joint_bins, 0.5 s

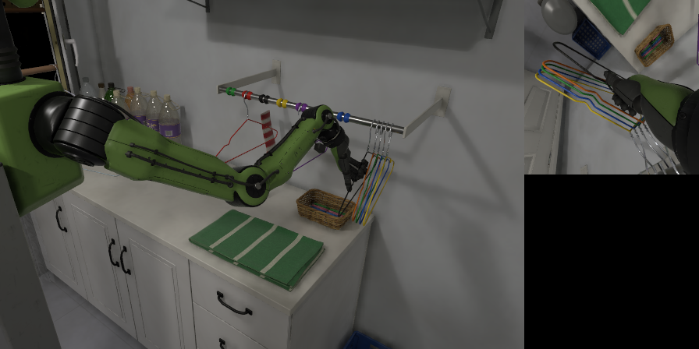R joints 45 37 66 -80 -97, 592 -618 1248, 10 -96 -27, 48 29 -83, 0, tips 64 96 80, 22 57 86, 5 58 90, -12 54 86. Torso joints 929. Base. Camera -416 -718 1733, 82 35 -46, 40 -92 2

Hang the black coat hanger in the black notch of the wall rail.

131 127 127 124 129 0 128 128 128 128 128 128 128 128 128 128 128 128 128 128 128 128
